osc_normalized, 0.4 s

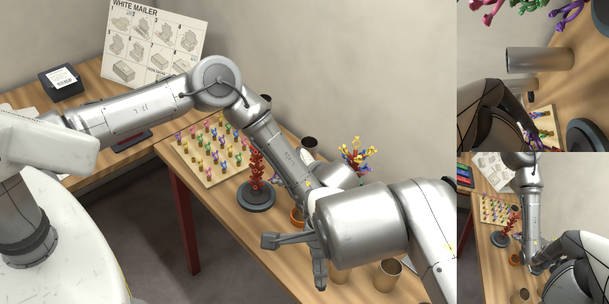R 387 -197 389, 0 0 -100, 71 70 0, 104, tips 9 -10 133, 25 112 135, 7 113 135, -11 113 131. L 633 115 106, -42 65 -63, -83 -55 -1, 9, tips 16 -33 134, 17 -67 135, 7 -48 70, -11 -45 63. Base. Camera 69 -405 960, 43 56 -71, 77 -64 -3

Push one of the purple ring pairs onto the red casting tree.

[-0.001, -0.003, 0.000, 0.000, 0.000, 0.000, -1.00, 0.000, 0.000, 0.000, 0.000, 0.000, 0.000, 0.000, 0.000, 0.000, 0.000, 0.000, 0.000, -0.002, 0.004, -0.008, 0.000, 0.000, 0.000, 1.00, 0.000, 0.000, 0.000, 0.000, 0.000, 0.000, 0.000, 0.000, 0.000, 0.000, 0.000, 0.000, 0.000, 0.000, 0.000]
